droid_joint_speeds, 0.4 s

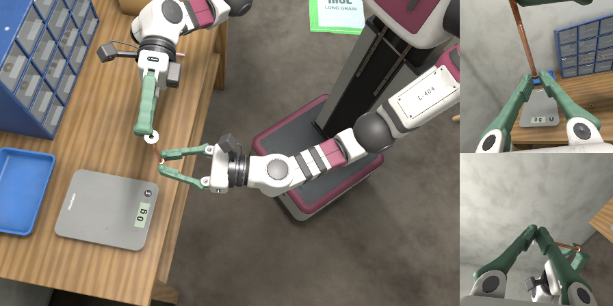R joints 41 11 75 -110 50 33, 625 -21 1123, 64 75 -12, 2 -18 -98, 0. L joints 26 -4 63 -90 31 87, 614 6 1003, 77 -64 0, -64 -77 0, 11. Torso joints 792. Camera 683 283 1722, -23 -29 -93, -83 56 3

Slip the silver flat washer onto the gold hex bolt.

[-0.01, -0.01, -0.01, 0.01, -0.01, -0.03, 1.00, 0.00, 0.00, 0.00, 0.00, 0.00, 0.00, 1.00, 0.000]
